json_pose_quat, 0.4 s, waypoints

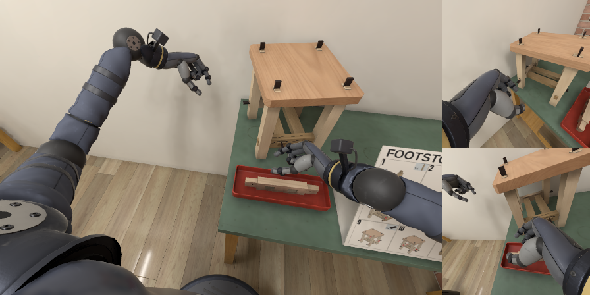R 462 8 185, -11 77 -63, 99 8 -7, 26, tips 15 18 125, 16 75 126, 6 43 74, -10 40 66, -21 39 60. L 604 283 251, -2 -56 -83, -97 19 -11, 21, tips 15 -22 125, 15 -72 126, 7 -43 74, -10 -40 66, -22 -39 59. Base. Head 22 51. Camera 121 29 630, 58 23 -78, 37 -93 0
{"right": {"position": [0.462, 0.008, 0.185], "rotation": [0.338, -0.622, -0.653, -0.268], "gripper": 0.026, "thumb": [0.015, 0.018, 0.125], "index": [0.016, 0.075, 0.126], "middle": [0.006, 0.043, 0.074], "ring": [-0.010, 0.040, 0.066], "little": [-0.021, 0.039, 0.060]}, "left": {"position": [0.604, 0.283, 0.251], "rotation": [0.189, 0.593, -0.749, 0.226], "gripper": 0.021, "thumb": [0.015, -0.022, 0.125], "index": [0.015, -0.072, 0.126], "middle": [0.007, -0.043, 0.074], "ring": [-0.010, -0.040, 0.066], "little": [-0.022, -0.039, 0.059]}, "base": [0.000, 0.000, 0.000], "head": [0.383, 0.896]}

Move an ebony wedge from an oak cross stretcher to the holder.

{"right": {"position": [0.488, 0.001, 0.160], "rotation": [0.288, -0.701, -0.555, -0.344], "gripper": 0.013, "thumb": [0.015, 0.028, 0.125], "index": [0.015, 0.065, 0.126], "ring": [-0.010, 0.041, 0.066]}, "left": {"position": [0.598, 0.220, 0.233], "rotation": [0.227, 0.651, -0.652, 0.315], "gripper": 0.037, "thumb": [0.015, -0.011, 0.125], "index": [0.015, -0.082, 0.126], "middle": [0.006, -0.043, 0.074], "ring": [-0.010, -0.040, 0.065], "little": [-0.021, -0.039, 0.059]}}
